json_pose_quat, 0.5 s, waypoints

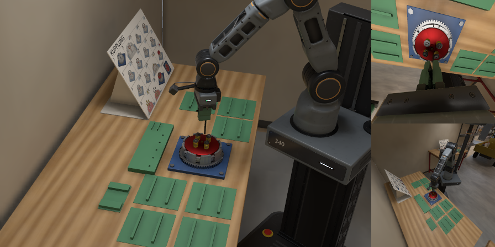R 319 -261 170, -1 1 -100, -62 -78 0, 4. Base. Camera 1421 600 1088, -63 -54 -56, -67 74 4
{"arm": {"position": [0.319, -0.261, 0.170], "rotation": [0.004, -0.944, 0.329, 0.005], "gripper": 0.004}, "base": [0.000, 0.000, 0.000]}

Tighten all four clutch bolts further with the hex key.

{"arm": {"position": [0.303, -0.253, 0.170], "rotation": [0.006, -0.998, -0.066, 0.004], "gripper": 0.000}}
